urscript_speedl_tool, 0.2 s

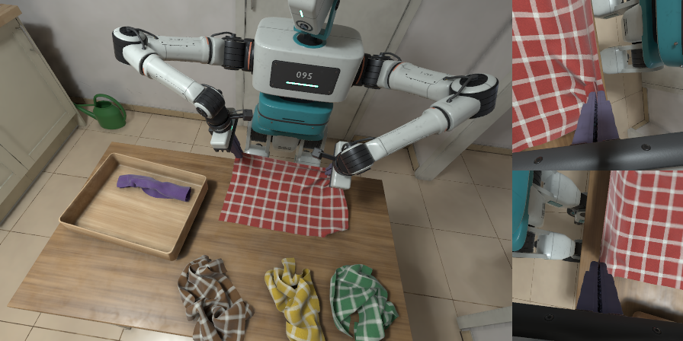R -19 683 574, 29 95 15, -16 21 -96, 2. L 288 689 516, 8 87 49, 14 -50 86, 2. Base. Camera 800, 5 80 59, 100 -6 0

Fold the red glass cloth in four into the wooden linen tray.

speedl(in_tool([0.000, 0.000, 0.000, 0.00, 0.00, 0.00]), a=5) # right
rq_move(254) # right
speedl(in_tool([0.000, 0.000, 0.000, 0.00, -0.02, 0.03]), a=5) # left
rq_move(205) # left
set_base([0.000, 0.000, 0.00])
